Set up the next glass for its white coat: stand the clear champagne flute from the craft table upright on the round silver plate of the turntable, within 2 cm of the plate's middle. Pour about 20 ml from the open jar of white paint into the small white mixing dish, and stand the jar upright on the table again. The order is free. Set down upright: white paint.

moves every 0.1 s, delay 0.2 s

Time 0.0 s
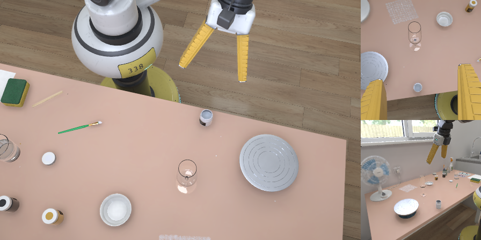C567 R516650345481590461403488520111e440567432

hold
R500503500
R500509500e500509500
R500517500e500518500
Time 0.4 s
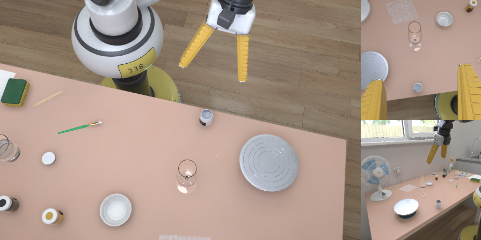C567 R516650345481590461403488520111e440567432

R500524500e500522500
R500526500e501521499
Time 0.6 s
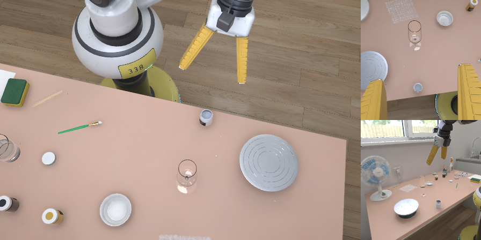C567 R516653345481590461403488520111e440568432

R500523500e500521500
R500521500e500521500
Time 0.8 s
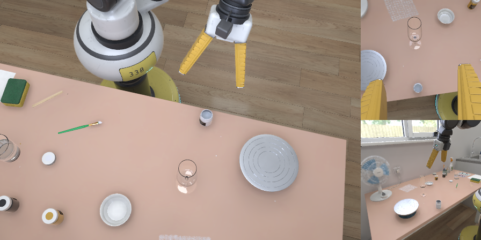C567 R516658345481590461403488520111e440573432

R500519500e499521500
R500514500e498521501
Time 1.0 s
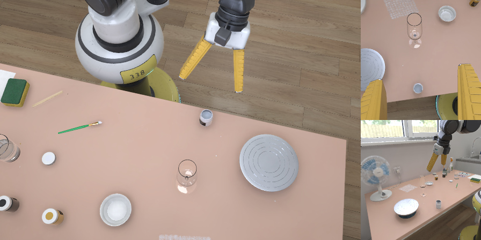C567 R516663344481590461403488520111e441577432

hold
hold
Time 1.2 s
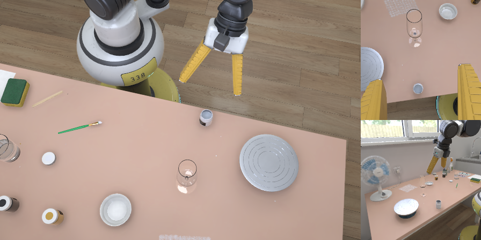C567 R516667344481590461403488520111e441582432

hold
hold
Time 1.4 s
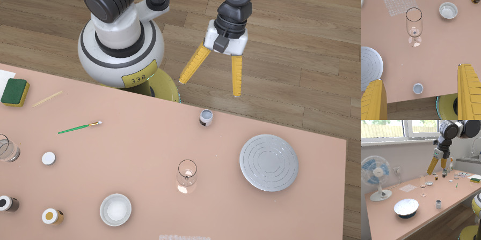C567 R516667345481590461403488520111e440585432

hold
R500501499
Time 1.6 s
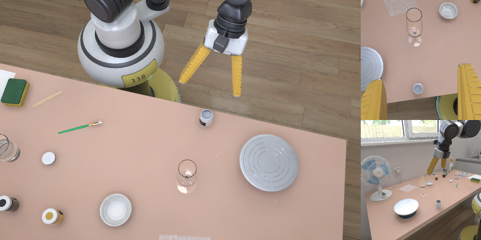C567 R516667345481590461403488520111e440585432

R500502498500499500481
R498505493500497499500
R496509486500496498500
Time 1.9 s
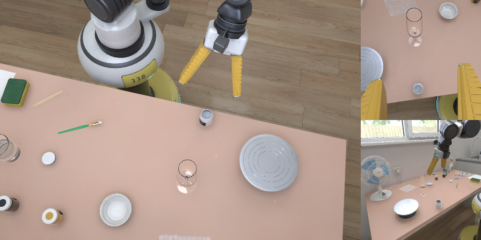C567 R516668344481590461403488520111e440585432

R494514477500493496500
R491518469499490495500
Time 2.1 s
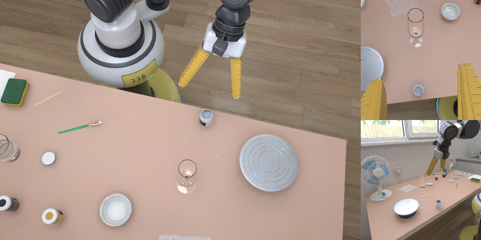C567 R515669342482590460402488517111e440585432

R487519465496489495500
R484519463495488495500
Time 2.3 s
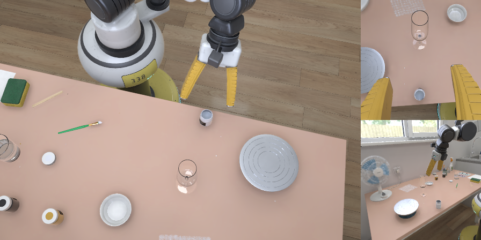C567 R514673337488591460401491511092e441585432

R481517462493488495500
R479513464492489496500
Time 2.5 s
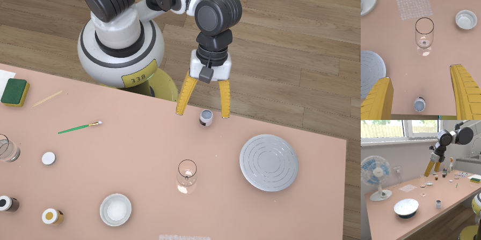C567 R511677329494590457400495503092e441585432

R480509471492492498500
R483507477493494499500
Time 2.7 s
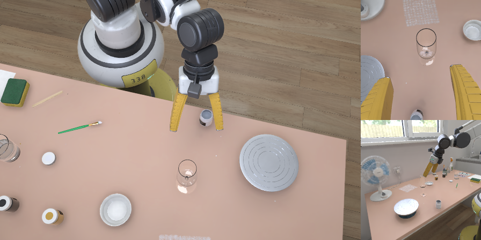C567 R506680321501588452400499495092e442585432

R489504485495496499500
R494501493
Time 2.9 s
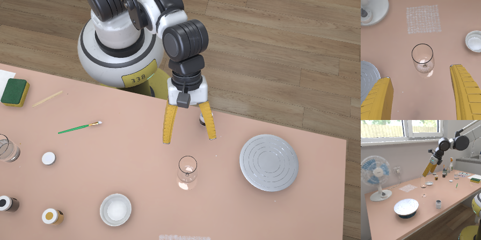C567 R502682315505585448401500489092e442585432

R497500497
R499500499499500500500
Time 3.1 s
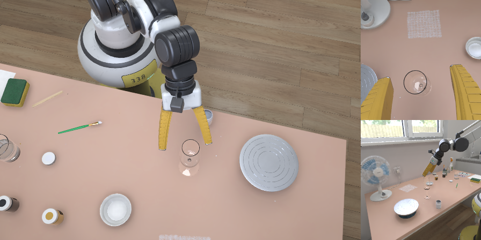C567 R500683312508584446401500486092e442585432

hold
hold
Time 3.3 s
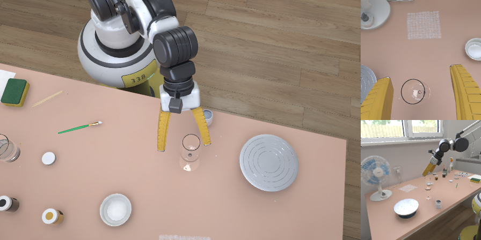C567 R500683312508584446401500486092e442585432

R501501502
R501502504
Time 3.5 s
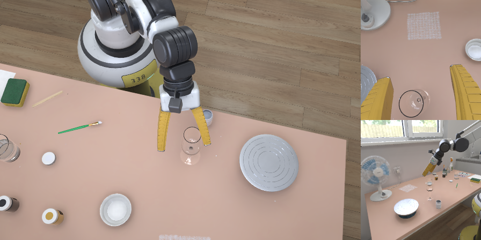C567 R500683312508583445401500486092e442585432

R503504512
R505507521
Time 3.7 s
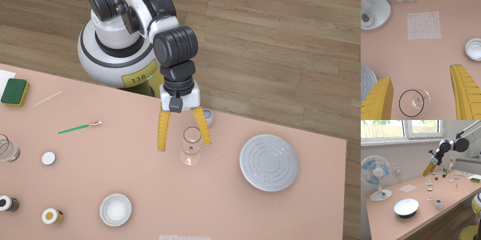C567 R500683313508583445401500486092e442585432

R507510530
R508513533
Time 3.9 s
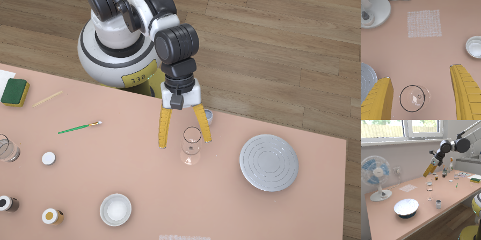C567 R501684316508583445401500486092e441585433

R507516528
R506518517
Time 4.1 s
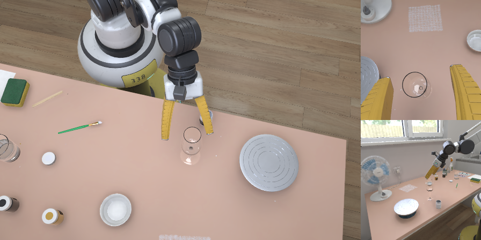C567 R502686322508583445401500486092e439585435

R505523502
R504525491
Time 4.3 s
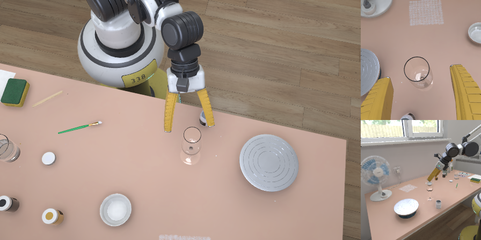C567 R504690328507583444401500486092e438585437

R503525485
R502523486
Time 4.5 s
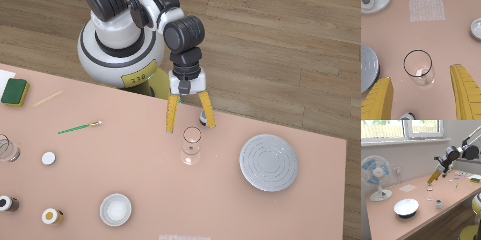C567 R505695328508583444401500486092e440585434

R501519488
R501514491501500500460
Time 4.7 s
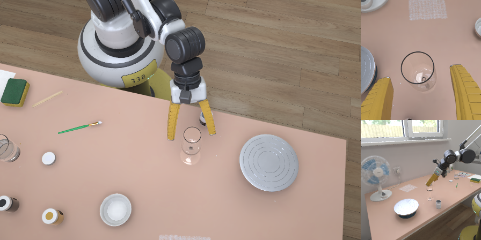C567 R505700324508583445401500486092e445585428

R501509494501500500460
R500505497500500500460
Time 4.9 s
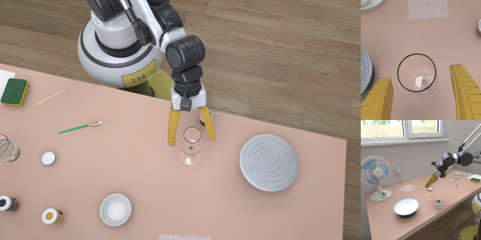C567 R505704322508583445401500486092e449585423

hold
R500500500500500500460
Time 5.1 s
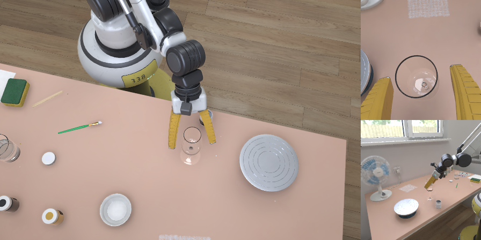C567 R506706321508583445401500486092e451586420

hold
hold
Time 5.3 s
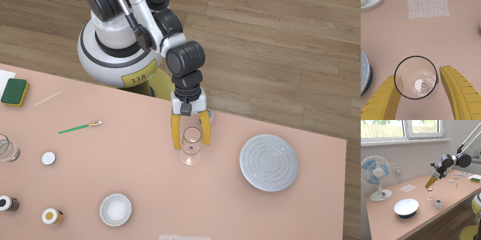C567 R506706320508583445401500486055e451586420

hold
R500499500
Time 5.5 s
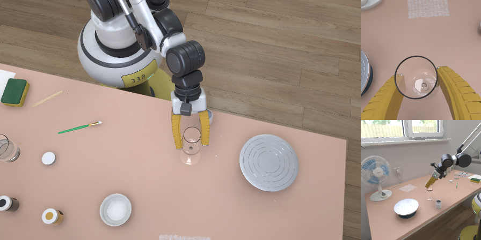C567 R506706321508583445401500486054e451586420

R500498500500500500490
R500492500
R501484500
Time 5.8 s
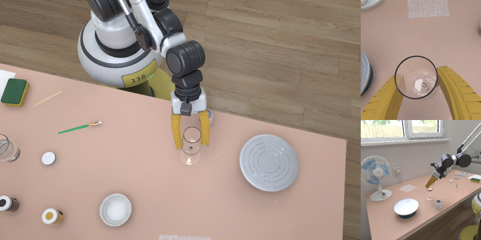C567 R506706321508583445401500486054e451586420

R502473500
R504465499
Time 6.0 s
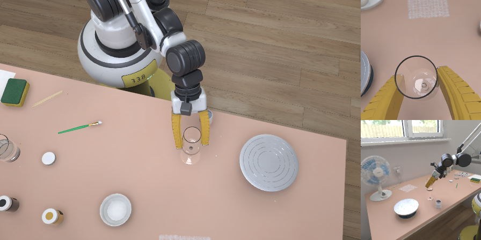C567 R506705320508583445401500486054e450586421

R512463498
R521467496499499500500
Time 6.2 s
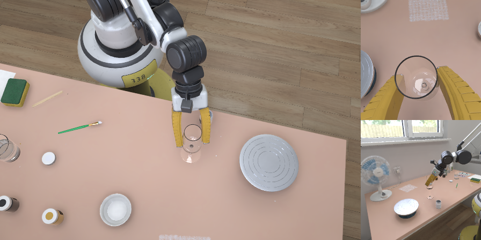C567 R506699320508584446401500486054e447585425

R534476494499498500500
R543485492499497500500
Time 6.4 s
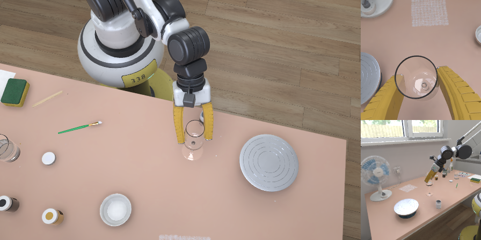C567 R508691320508584446401500486054e444585429

R549493492500496500500
R551497492500496499500
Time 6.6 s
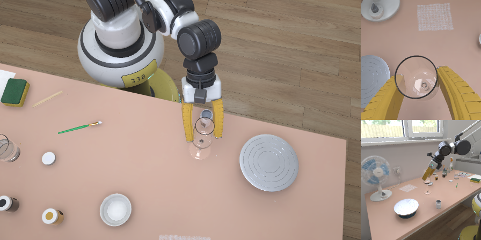C567 R515685319508583446401500485054e445585428

R552499492500495499500
R552500492500495499500
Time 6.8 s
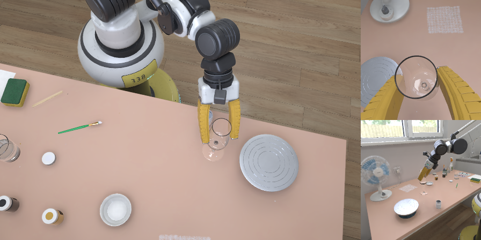C567 R525684317509584446402499483054e450585423

R551500492500495499500
R545502493500496499500
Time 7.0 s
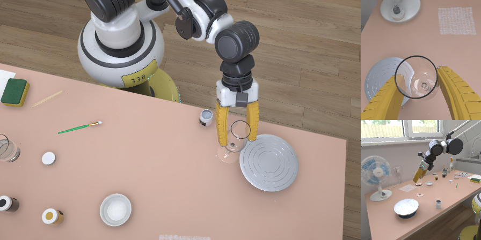C567 R536684316511584446402499480054e456586418

R539504494500497499500
R532506495500498499500
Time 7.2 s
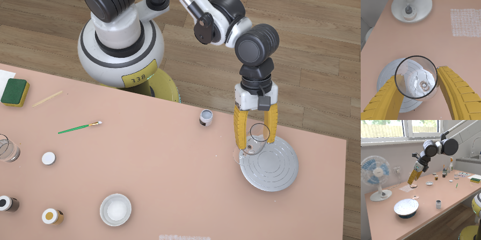C567 R548684314512584447403499476054e462588414

R524507496
R516506498499499499500
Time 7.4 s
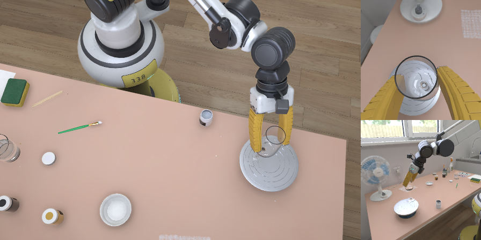C567 R556684312514584447403500474054e468590410

R510504499
R505502499500499500500
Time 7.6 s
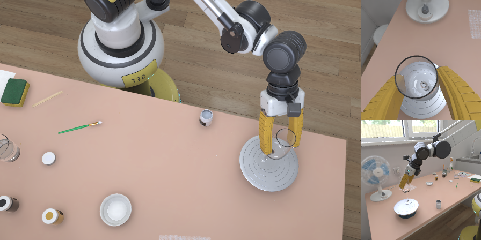C567 R562686311514584447404500474054e472592408

R502501499
hold
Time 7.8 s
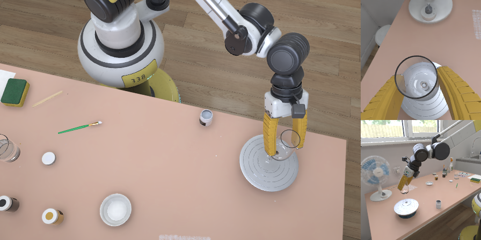C567 R564687311515583446404500473054e473593407

hold
hold
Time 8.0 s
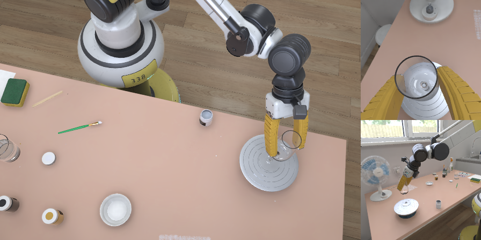C567 R565687311515583447404500472054e474593407

hold
R500502500
R500504500
R500505500
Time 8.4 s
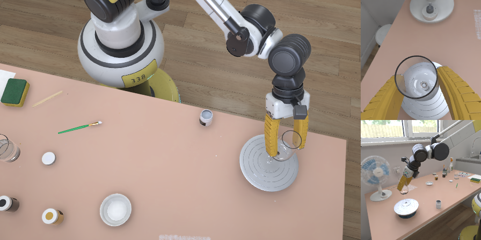C567 R565687311515583447404500472054e474593407

R500505501
R500505501
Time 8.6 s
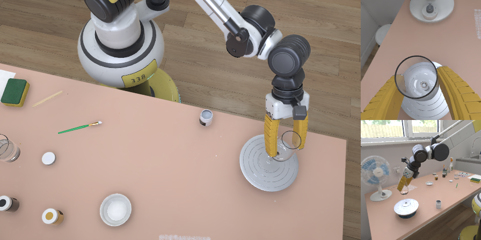C567 R565688311515583447404500472054e474593407

R500505500
R499505500
